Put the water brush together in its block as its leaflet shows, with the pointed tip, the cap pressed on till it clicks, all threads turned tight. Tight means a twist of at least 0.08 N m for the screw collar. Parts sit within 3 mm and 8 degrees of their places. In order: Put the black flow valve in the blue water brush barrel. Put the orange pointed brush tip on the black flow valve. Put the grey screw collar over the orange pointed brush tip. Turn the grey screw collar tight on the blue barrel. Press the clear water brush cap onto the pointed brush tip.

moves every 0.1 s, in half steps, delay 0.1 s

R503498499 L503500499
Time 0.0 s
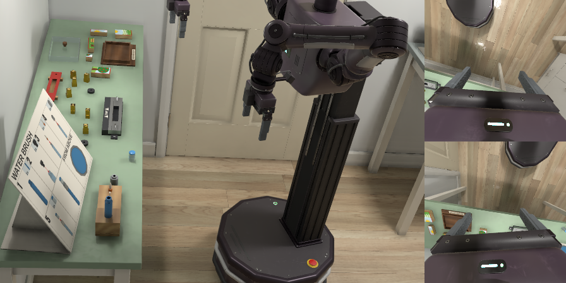C537 R499763774500600500534500406110e563673810 L561748604500600500534500406110e636664599

B502501499
B507503497
B514505493
R499500497 B522508490
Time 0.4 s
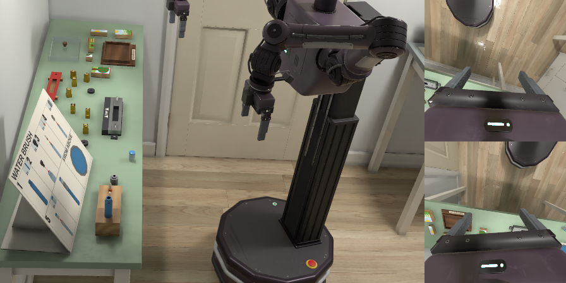C537 R498762773500600500533500406110e561673808 L558747603500600500533500406110e632664597

B529511487
B535513484
B539514481
L504498500 B543515480
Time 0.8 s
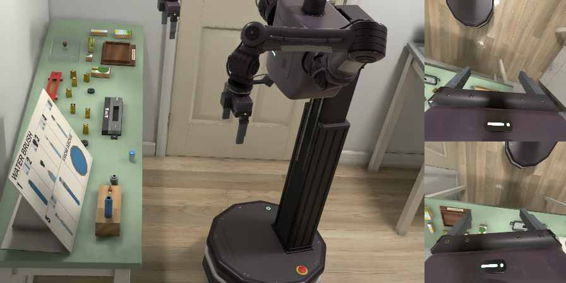C537 R488763769500600500528500404110e553672801 L540748596500600500529500404110e614664587

B547517478
B550518477
B551518476
B551518476
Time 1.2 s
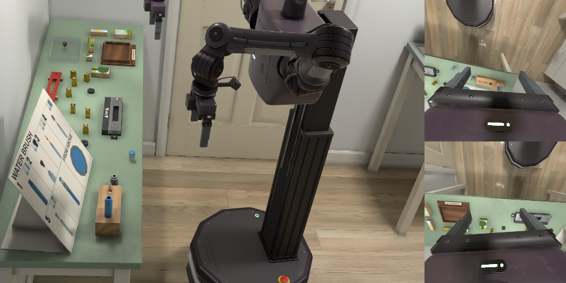C537 R477763765500600500523500403110e545673794 L518748589500600500523500403110e595664577

B550518476
B549517477
B546516479
B542515481
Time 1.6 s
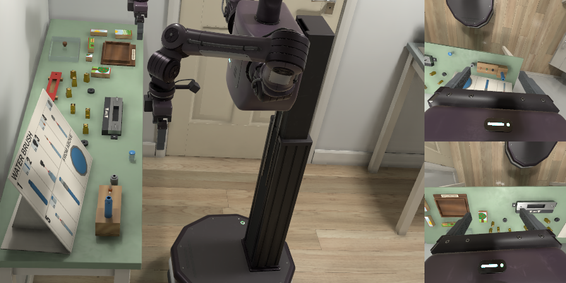C537 R462763761500600500515500401110e533673785 L490748583500600500515500401110e566664565

B537514482
B532512484
B526510488
B520508491
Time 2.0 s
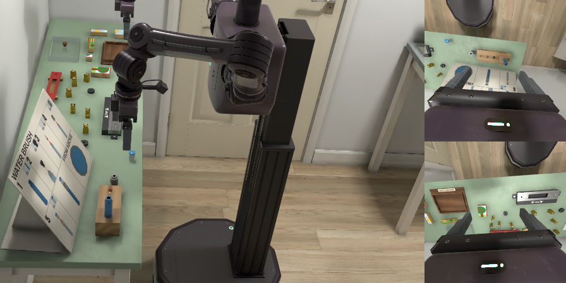C537 R451763759500600500510500400110e522673778 L469748579500600500510500400110e541664556

B513505494
hold
hold
hold
